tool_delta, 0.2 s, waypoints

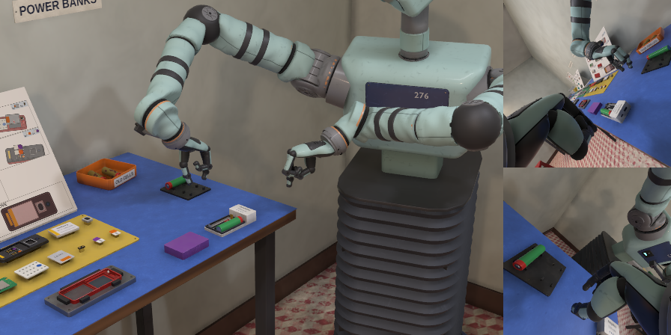R -131 643 1522, 3 100 -1, 78 -2 62, 15, tips 13 20 105, 13 58 105, 5 36 62. L 75 622 1434, -38 91 -17, 83 42 38, 0, tips 18 -37 67, 15 -38 104, 5 -36 62. Base. Camera 1529, 0 38 93, 100 1 0

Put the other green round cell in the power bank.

R525504501501501465499t500500499i500500500m500500500 L500500500t500499500i500499501m500500500
